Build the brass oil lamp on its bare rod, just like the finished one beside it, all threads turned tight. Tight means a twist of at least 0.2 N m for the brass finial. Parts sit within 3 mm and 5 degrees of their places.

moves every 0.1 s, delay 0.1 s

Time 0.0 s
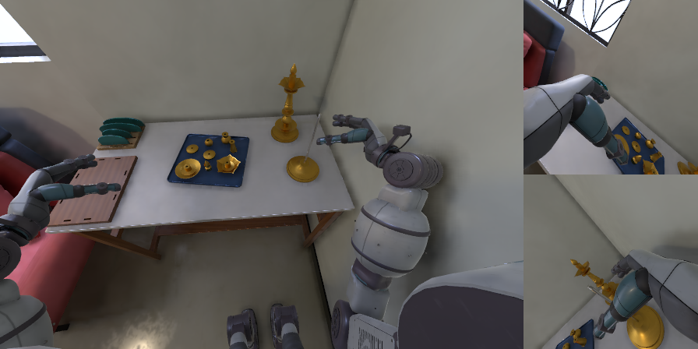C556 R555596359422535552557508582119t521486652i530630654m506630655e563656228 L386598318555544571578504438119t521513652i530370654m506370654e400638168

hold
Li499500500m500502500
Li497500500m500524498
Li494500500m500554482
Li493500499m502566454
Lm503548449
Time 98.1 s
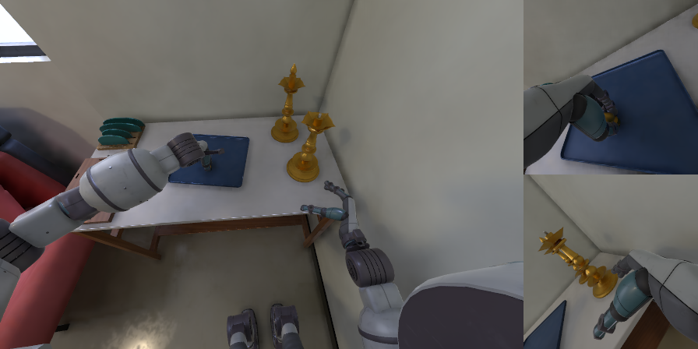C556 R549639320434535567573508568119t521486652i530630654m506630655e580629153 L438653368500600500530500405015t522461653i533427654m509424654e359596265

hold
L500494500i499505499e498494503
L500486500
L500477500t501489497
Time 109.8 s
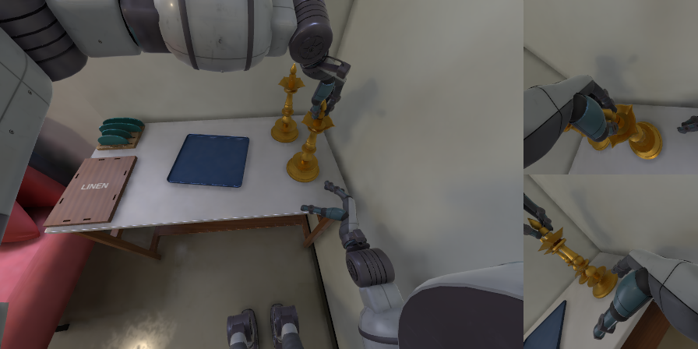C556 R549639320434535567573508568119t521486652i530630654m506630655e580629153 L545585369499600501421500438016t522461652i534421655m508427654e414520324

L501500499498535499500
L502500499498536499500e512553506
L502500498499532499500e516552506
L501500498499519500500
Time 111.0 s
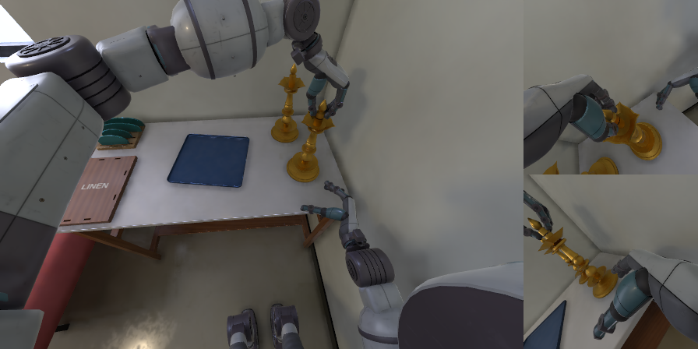C556 R549639320434535567573508568119t521486652i530630654m506630655e580629153 L546585369500600501400500500019t521463653i534421655m508427654e417540327

L498501498499471500500m500499500
L497500498500463500500t501504500i500496500m500496500
L499500497500462500500t501506500i499493499m500490499e492496497
L499500498500462500500t501504500i499493499m500489499e499508500
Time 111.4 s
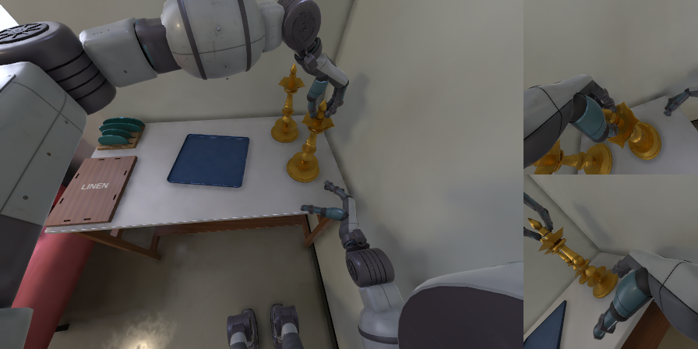C556 R549639320434535567573508568119t521486652i530630654m506630655e580629153 L545585369500600501408500461026t521466653i534418655m508422655e413534325

L500502499500460500500i500497499m501491499
L500500501501458500500i500501500m501498500
L502498499501456500500m500502500
L503499498501452500500m500503501e534488508
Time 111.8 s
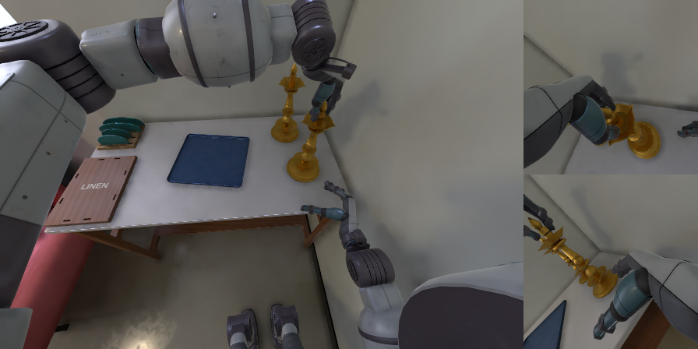C556 R549639320434535567573508568119t521486652i530630654m506630655e581629153 L545585368500600500436500423036t521469653i534414654m509412654e415535326

L503500499501447501500
L503500500501444501500e555490509
L503500500500442501500e561487507
L502499500501442502500e564479504
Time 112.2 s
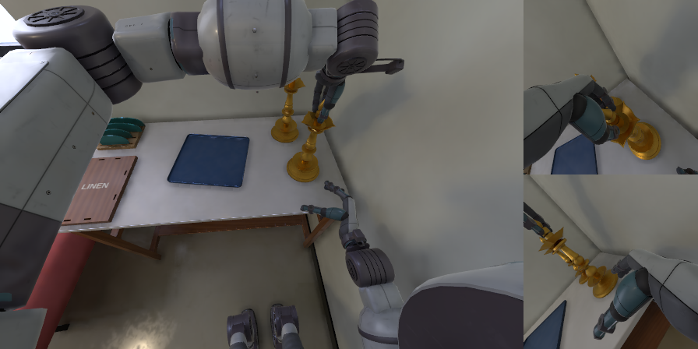C556 R549639320434535567573508568119t521486652i530630654m506630655e580629153 L546585368502600499512499401033t521469653i533415654m509415655e436530330

L502499501501442502500e564467499
L501499502501446502500e558475497
L500497503501452502500e548486496
L499501501500468502500e531496497
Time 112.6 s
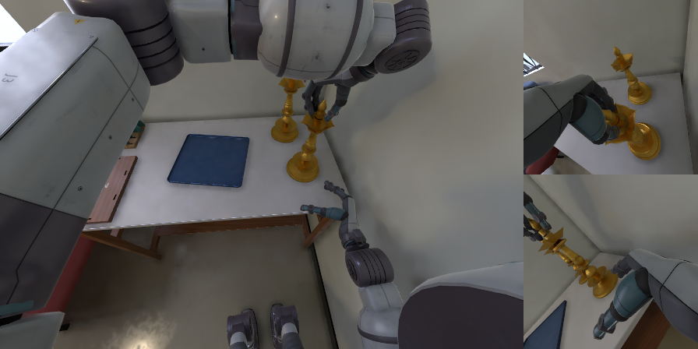C556 R549639321434535567573508568119t521486652i530630654m506630655e580629153 L546585369502600500578499437033t521469653i533415654m509415655e457522330

hold
hold
hold
L500500500m500501500
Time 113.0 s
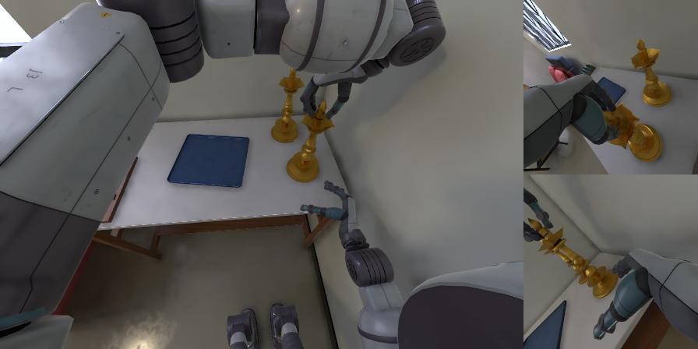C556 R549639321434535567573508568119t521486652i530630654m506630655e580629153 L546585369500600500589500454033t521469653i533415654m509415655e461521329

Lt500496500i500503500m500505500
L500501501500501500500i500504500m500505500
Lt500496500i500504500m500505500
L499500500500501500500t500496500i500504500m500505500
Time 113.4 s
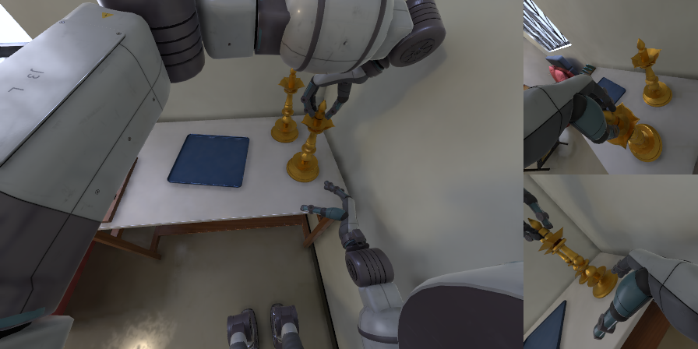C556 R549639321434535567573508568119t521486652i530630654m506630655e580629153 L546585369500600500588500453026t522466653i533418654m509420655e461521329

L500500499500504500500t500501500i500504500m500505500
L500500499500518500500i500504500m500505500
L500501499500534500500i500504500m500501500e471486500
L500501498500547499500i500504500
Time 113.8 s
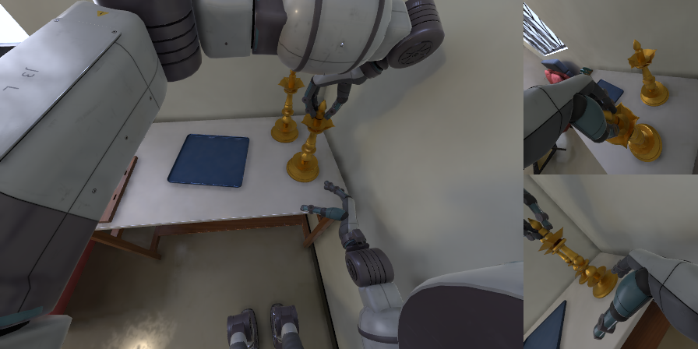C556 R549639321434535567573508568119t521486652i530630654m506630655e580629153 L546585369500600500579500439023t522466653i533422654m509424655e455519329

L499500498499553499500t500495499i500501499m500503498e447486498
L499500498499556499500t501488497i499504498m499507497
L499500499499557499500t501482495i499508497m499509496e439500495
L499500500499555499500t501483495i499510497m499509496
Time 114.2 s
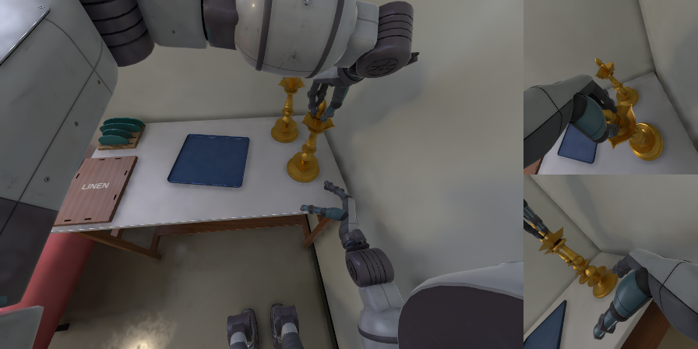C556 R549639321434535567573508568119t521486652i530630654m506630655e581629153 L546585368499600500526500403020t522463653i534422654m509425654e440515328

L498500500499553498500t501485496m500508497e448512493
L499500500499549498500i498510497e457507492
L499500500499544498500e466503492
L499500500499540498500
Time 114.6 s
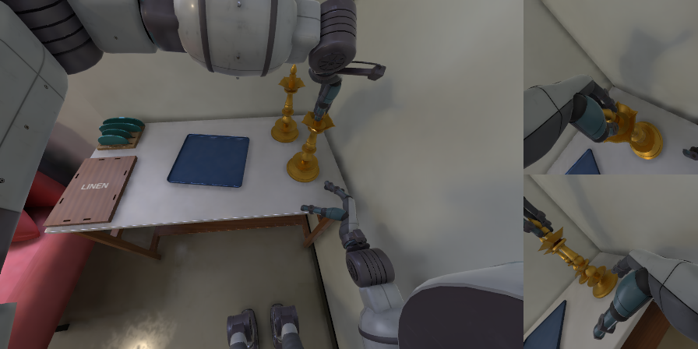C556 R549639320434535566573508568119t521486652i530630654m506630655e581629153 L546585368498600501453500412017t522461652i534422654m509426654e420517326

L499500500498537498500
L499500500498536499500
L500500500498535499500
L501499500498535499500
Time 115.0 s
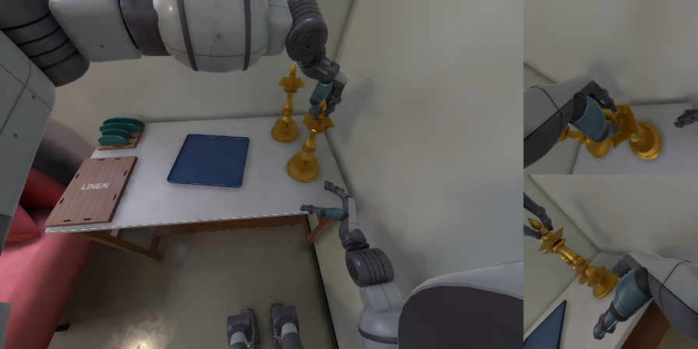C556 R549639320434535567573508568119t521486652i530630654m506630655e580629153 L545585369499600501411500455017t522461652i534421654m509426654e413525325

L502499499498536500500e512550506
L502499499499532500500
L501499499499519499500
L501499498
